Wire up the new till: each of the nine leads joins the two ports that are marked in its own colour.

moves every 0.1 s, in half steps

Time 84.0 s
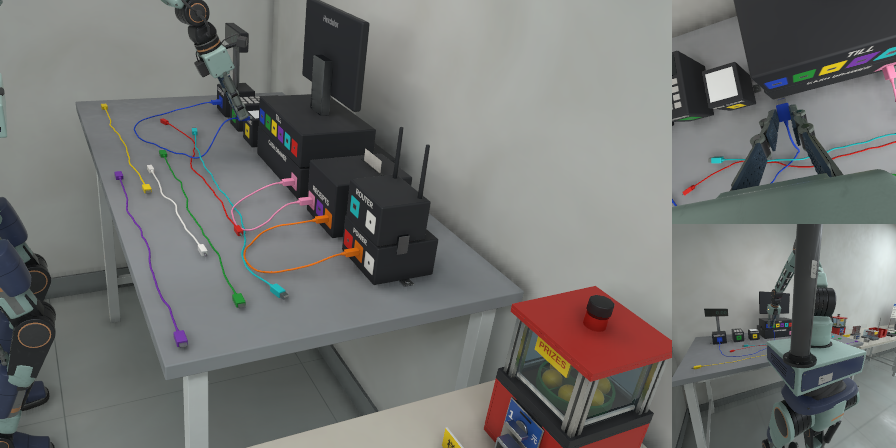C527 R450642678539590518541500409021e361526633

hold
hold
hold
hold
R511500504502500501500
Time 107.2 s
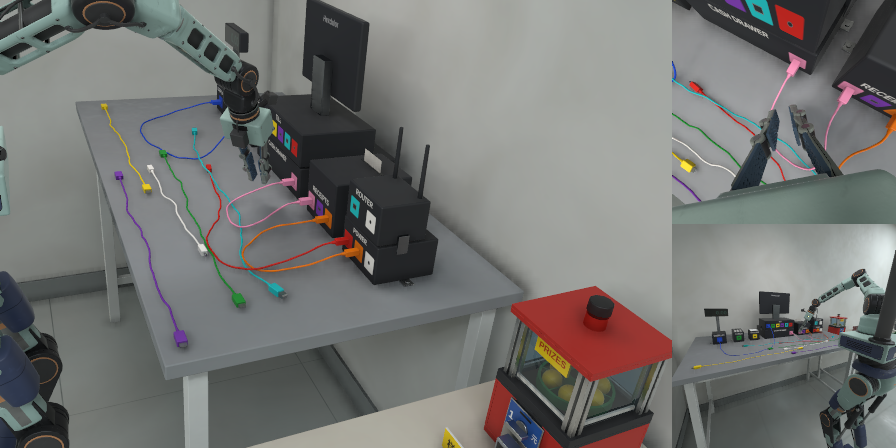C527 R468656609512591540594502467021e417547518

R436500583501468498500
R433500584501466498500
R433500584501466498500
R436502581500468500500e517524540
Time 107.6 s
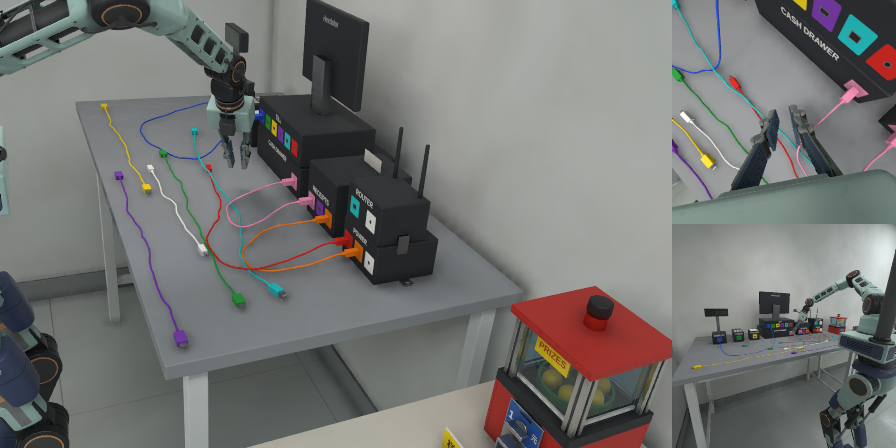C527 R453656628503591542600501492021e420549527

R436502583502468501500e519530541
R436502583503468499500e517528547
R434502580503468499500
R438506577500470500500
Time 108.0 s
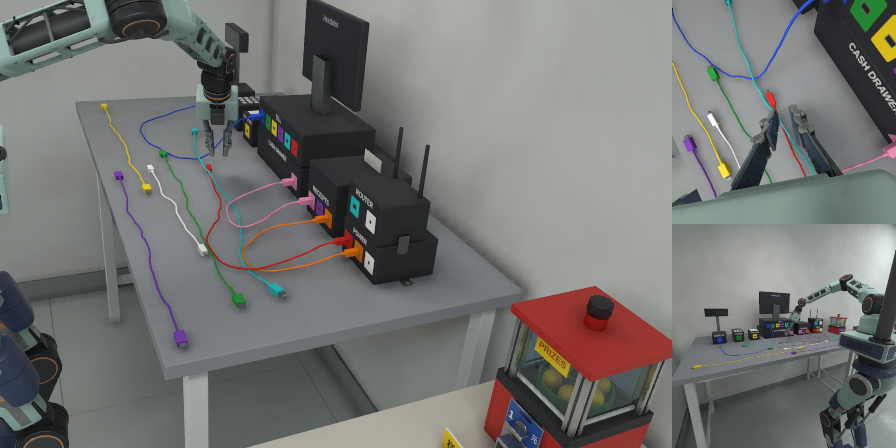C527 R439657646493590542599500517021e424555538

R452516561500476500500
R472528537503486499500
R491528512503494499500
R497518503
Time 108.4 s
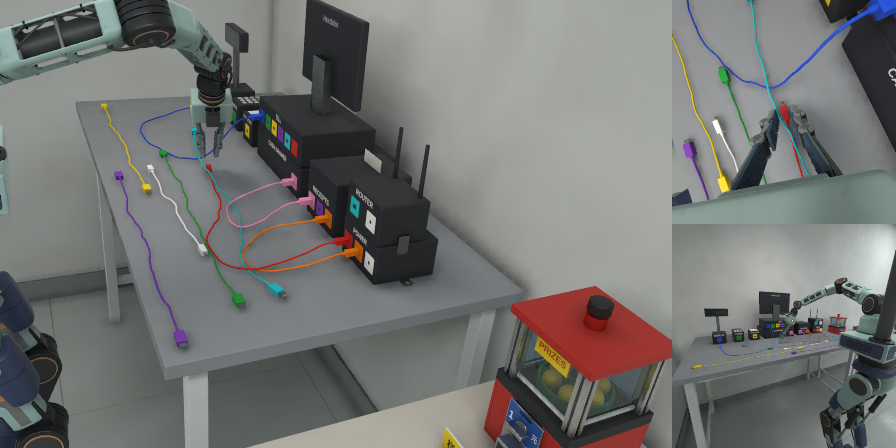C527 R433662653489590542596500526021e425560546

R500508500
R501504498
hold
hold
hold
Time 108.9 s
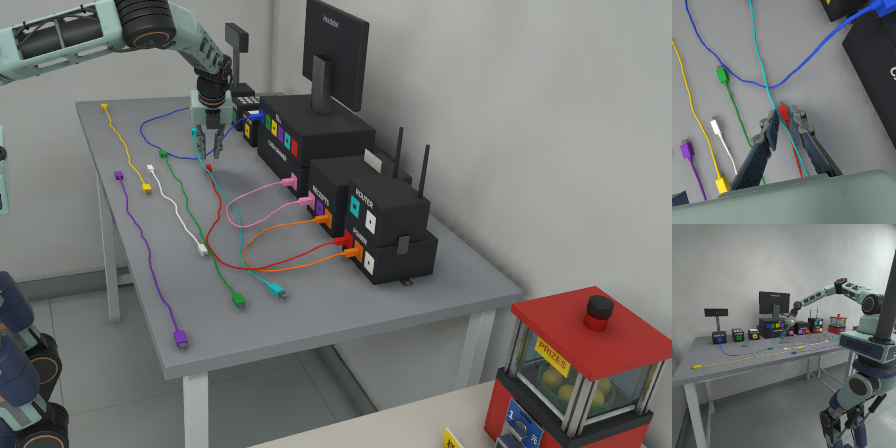C527 R434663653489590542597500526021e426561546

R499524502
R501546504
R501544504
R501526503
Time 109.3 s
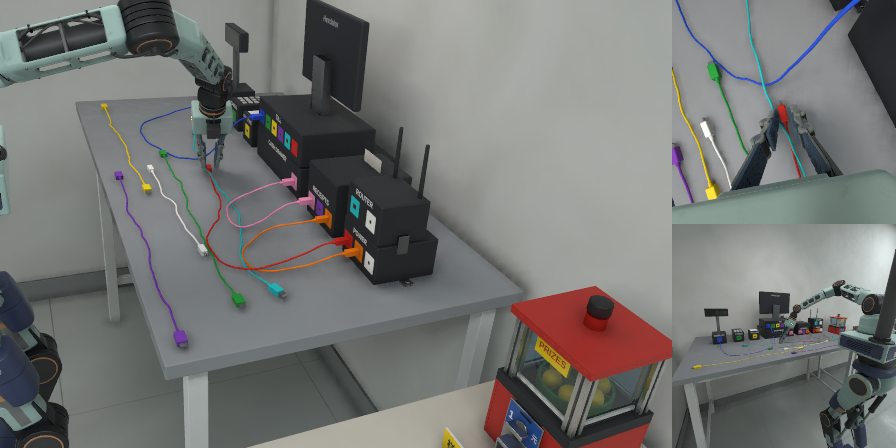C527 R434670653489590542597500526021e427565548

R500510500
hold
hold
hold
R500500500500500500479
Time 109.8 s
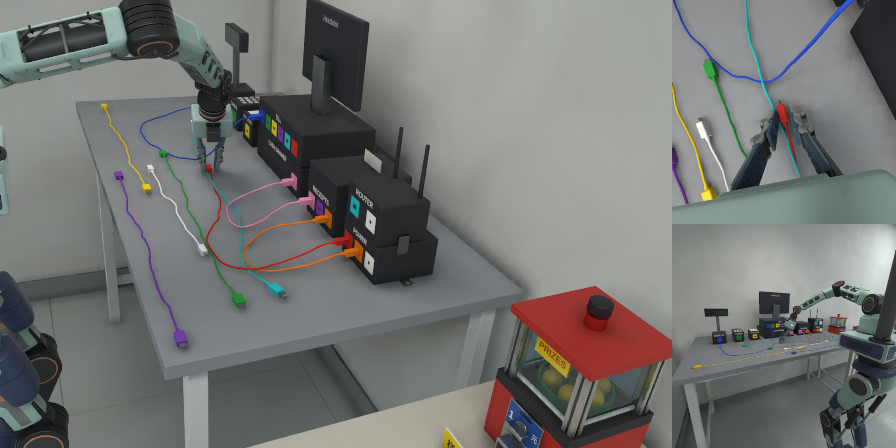C527 R434671653489590542597500526021e427565548

hold
hold
hold
hold
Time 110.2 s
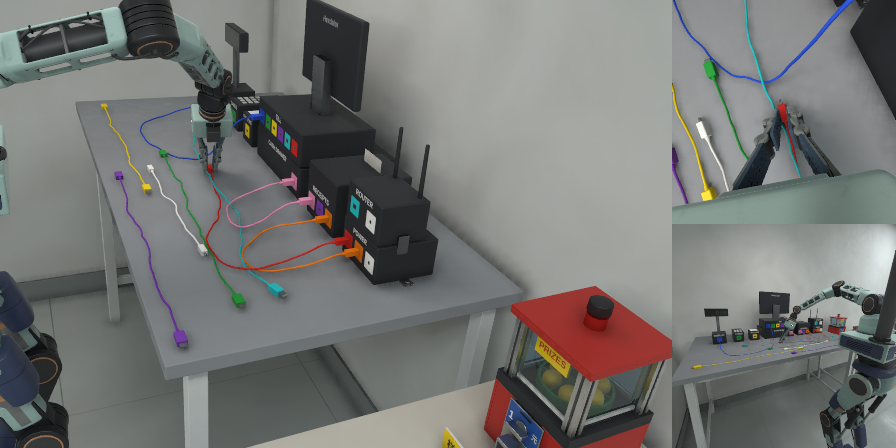C527 R434671653489590542597500526012e427565548

hold
R500484500
R500456500
R503428497500504500500e489464483
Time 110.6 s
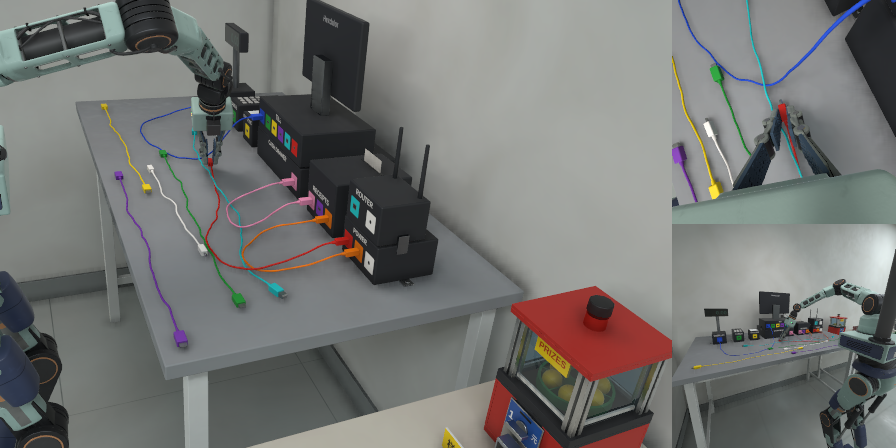C527 R434665653489590542597499526012e426563547

R507408494499512502500e483450477
R512404491499522502500e474436478
R520414486500530500500
R524434481500536500500
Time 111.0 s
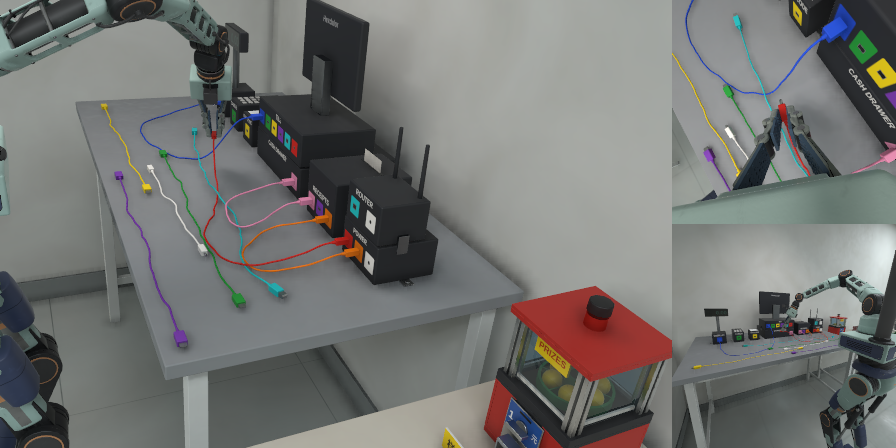C527 R437645650497590543600500507012e420549543

R528454476500538500500
R531472473500538500500
R533484469500538500500
R531492467500538500500
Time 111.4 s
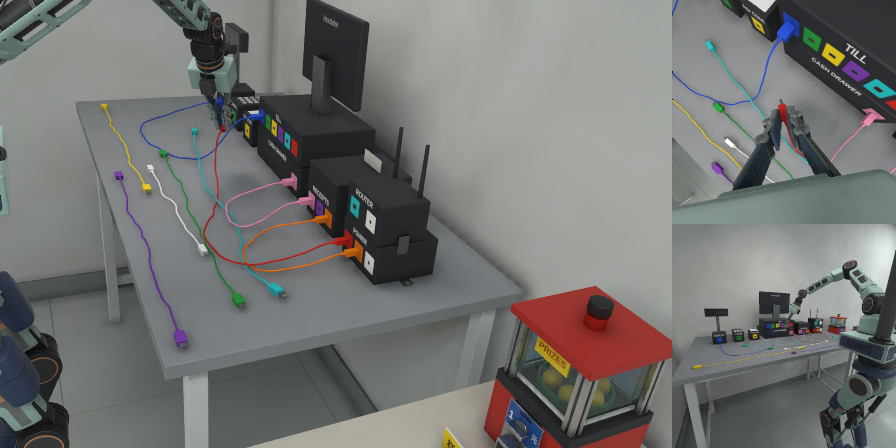C527 R444640644510590542597500477012e412537541

R532496465500538500500
R534498466500538500500
R535500464500538500500
R532500465500538500500
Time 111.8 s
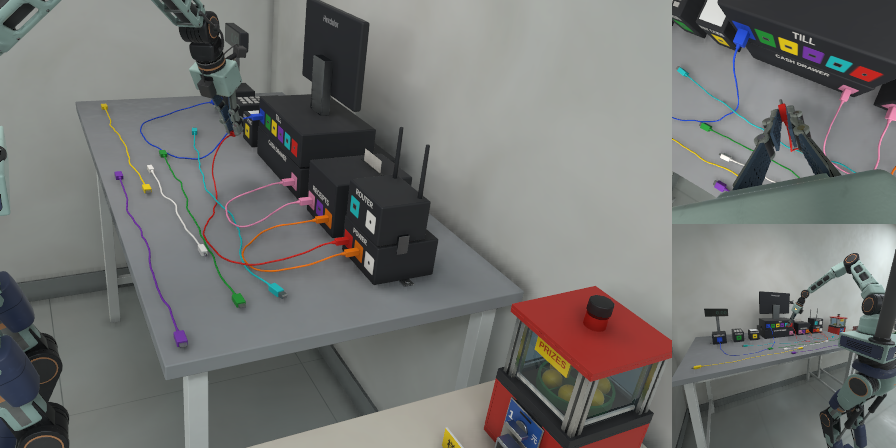C527 R452640636522590538587500450012e405529544

R533500463500538500500
R532500465498538499500
R532498465498538499500
R532498465500538500500e478486520
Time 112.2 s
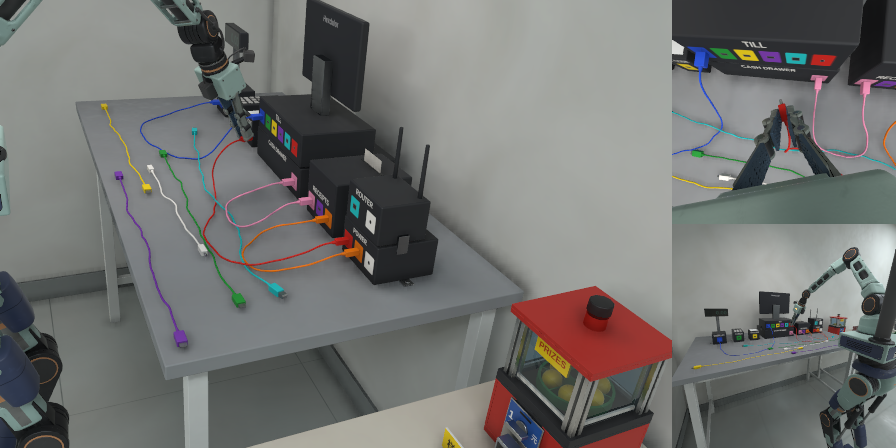C527 R459640628532590530568500427012e399523549

R533500463500538500500e483490517
R535500464500538500500
R537502469500538500500
R541508481499530497500
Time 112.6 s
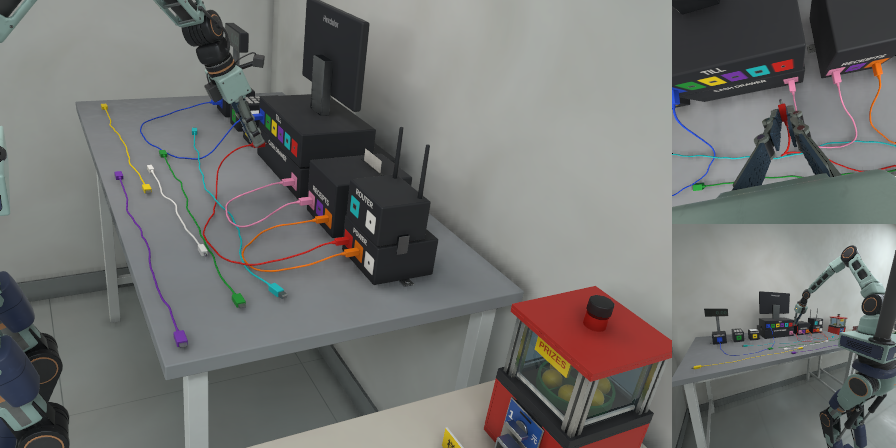C527 R467640621539590520545500411012e396522553

R546516497498516499500
R540516508
R526508510
R512500507501500498500
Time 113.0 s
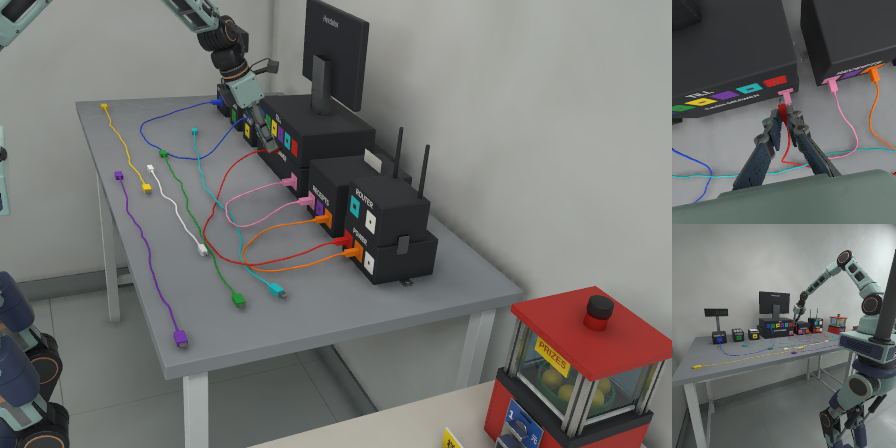C527 R474643622539590518541500409012e400527556

R505498504
hold
R502500501
hold
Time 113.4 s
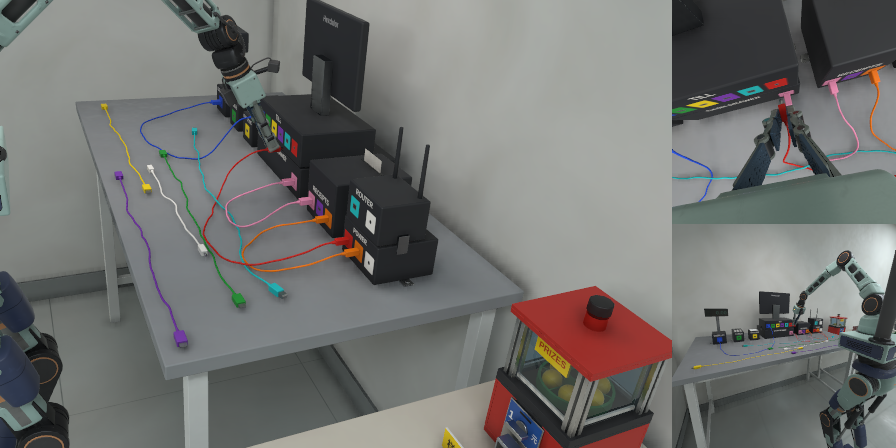C527 R474642623540590518541500409012e400527557

hold
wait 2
R511502506499502502500
R521502512497504501500
R526502511
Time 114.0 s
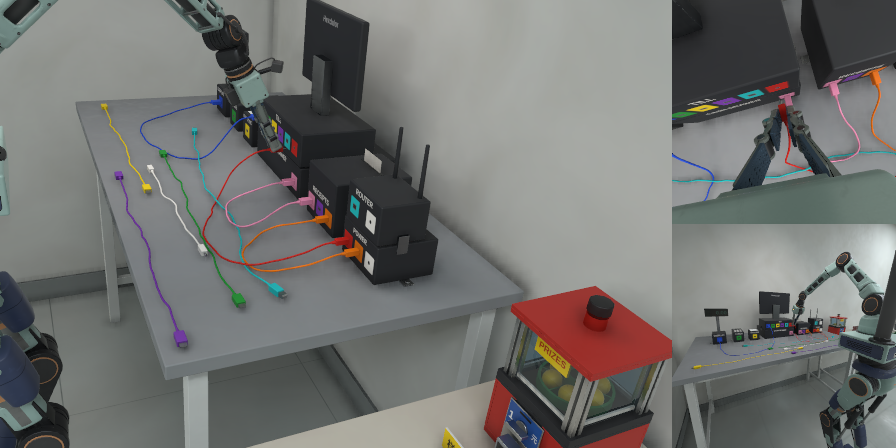C527 R477643624539591516540499408012e402529558

R524500511
R521498508
R516500508
R514500507501500498500
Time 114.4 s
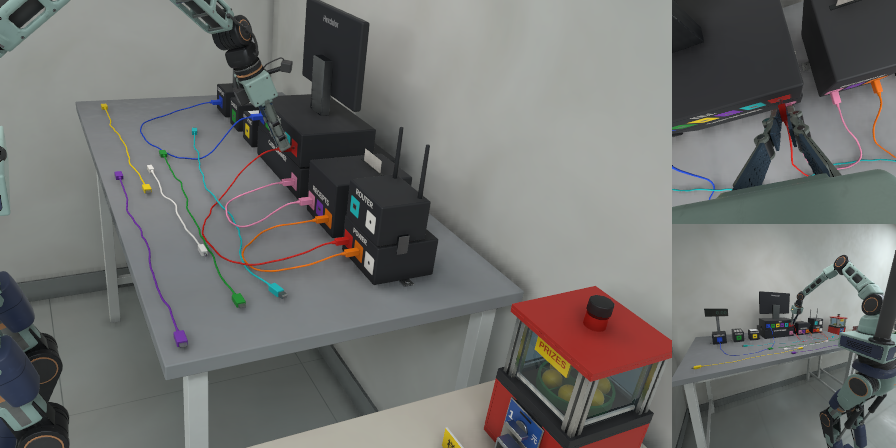C527 R481643626539591516539499408012e405532559

R514500507
hold
R514500507
hold
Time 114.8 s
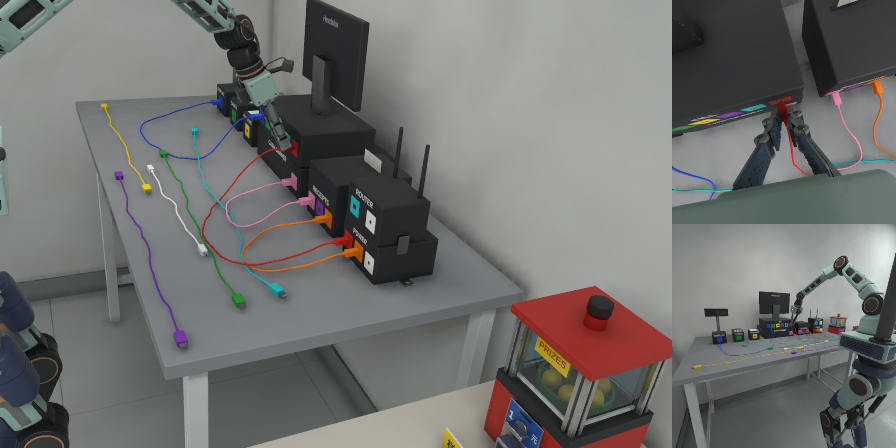C527 R482643626539591515539499408012e406533559

hold
R513502505501500496500
hold
R515500505
hold
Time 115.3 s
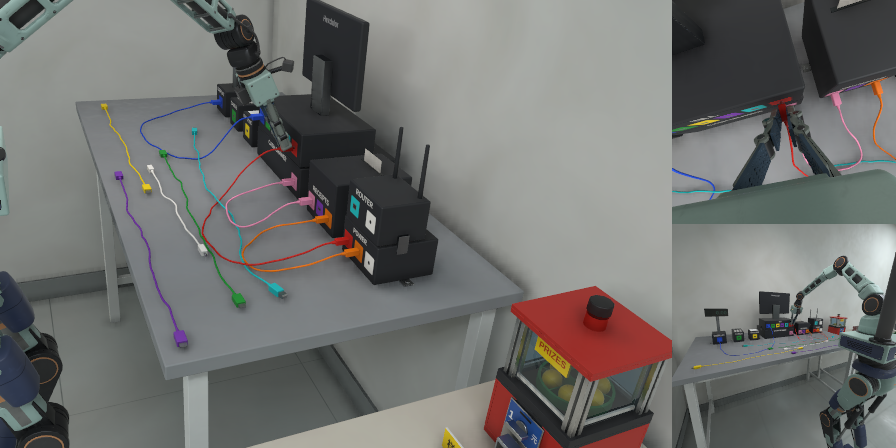C527 R482643626539591515539498408012e406533560

hold
R521502508504500495500
R526500510
R526500510505500493500
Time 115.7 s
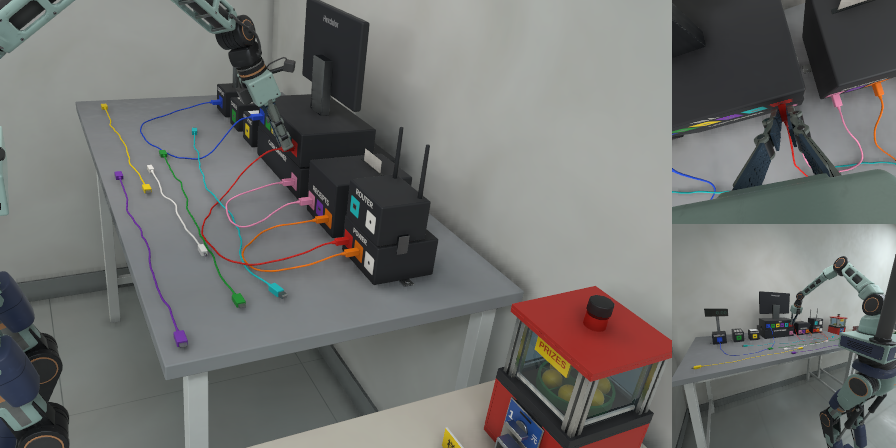C527 R483643627539590516539499408012e406534560

R521502508
R508502503501500496500
R500500500500502500500
R499500497499502502500
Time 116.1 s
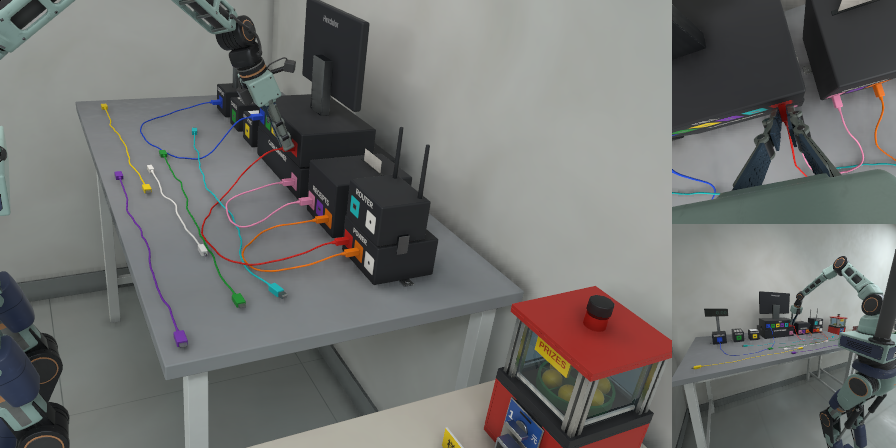C527 R483643627540590516539499408012e406533559

hold
hold
R499500497498500499514
hold
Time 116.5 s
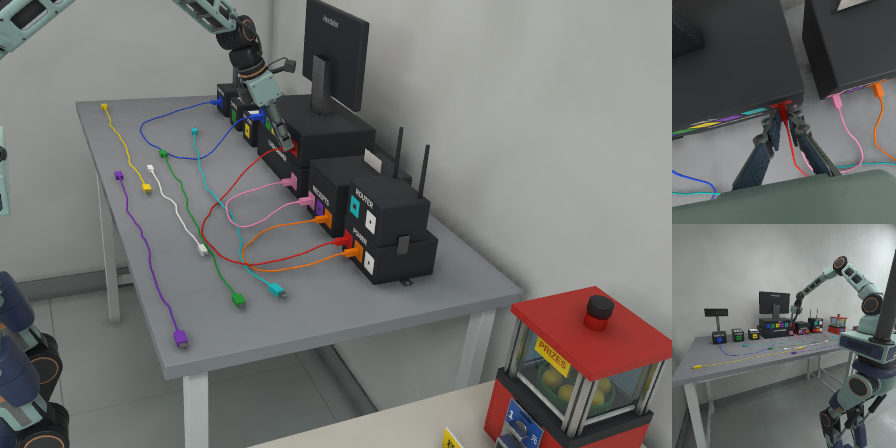C527 R483643626540590515539498408019e406533560

R498500499500500500500
hold
R498496499
R489478494e492486486
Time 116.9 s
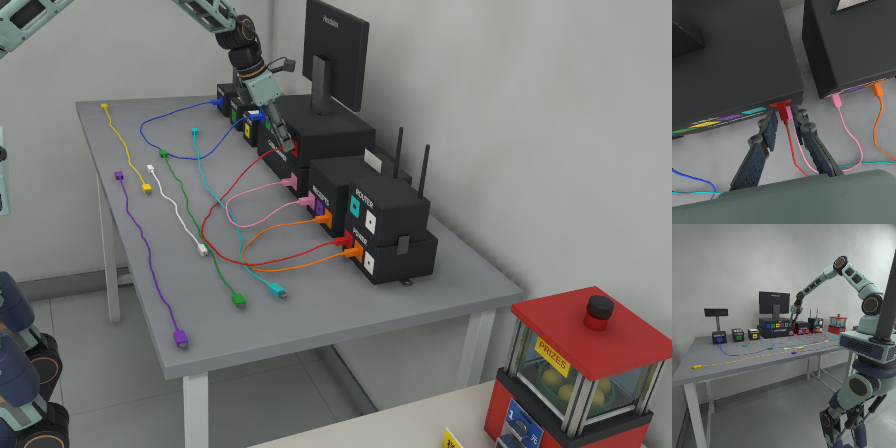C527 R482642626540590516539499408026e405533559

R481460482500504500500e480472478
R486468450500516500500
R494490417500528500500
R504510397502534501500
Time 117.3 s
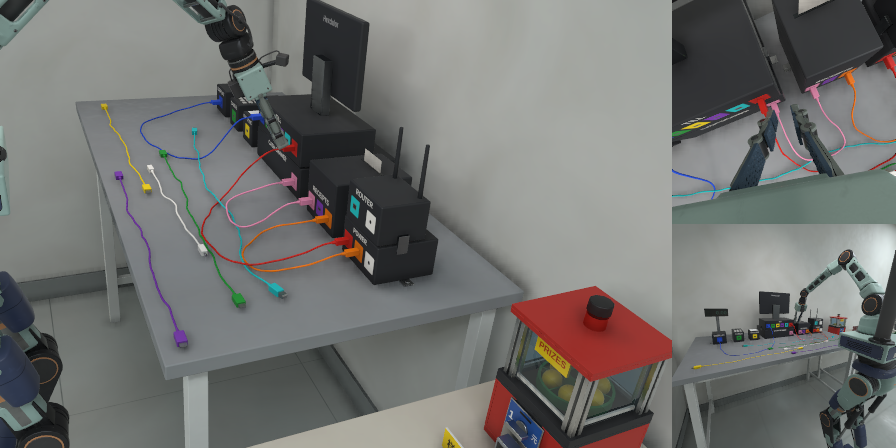C527 R480637613542590510525499403026e400526555

R509518393502536501500
R509522393499536502500
R509522393499536502500
R509522395500538500500
